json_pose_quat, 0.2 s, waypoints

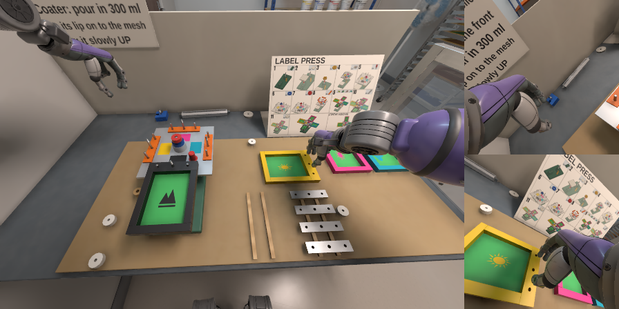R 488 -286 67, -2 -2 -100, 98 -21 -1, 39, tips 15 20 124, 24 74 125, 7 74 125, -10 41 66. L 660 339 230, 0 0 -100, -96 26 0, 38, tips 15 -20 125, 24 -74 125, 6 -74 126, -10 -41 66. Base. Head -3 50. Camera 177 -3 463, 65 -3 -76, -4 -100 0
{"right": {"position": [0.488, -0.286, 0.067], "rotation": [0.001, 0.776, 0.630, -0.013], "gripper": 0.039, "thumb": [0.015, 0.020, 0.124], "index": [0.024, 0.074, 0.125], "middle": [0.007, 0.074, 0.125], "ring": [-0.010, 0.041, 0.066]}, "left": {"position": [0.660, 0.339, 0.230], "rotation": [0.003, -0.607, 0.795, 0.000], "gripper": 0.038, "thumb": [0.015, -0.020, 0.125], "index": [0.024, -0.074, 0.125], "middle": [0.006, -0.074, 0.126], "ring": [-0.010, -0.041, 0.066]}, "base": [0.000, 0.000, 0.000], "head": [-0.044, 0.868]}

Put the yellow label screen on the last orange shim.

{"right": {"position": [0.488, -0.286, 0.070], "rotation": [-0.001, 0.672, 0.741, -0.010], "middle": [0.006, 0.074, 0.125], "ring": [-0.010, 0.041, 0.065]}, "left": {"gripper": 0.039}}
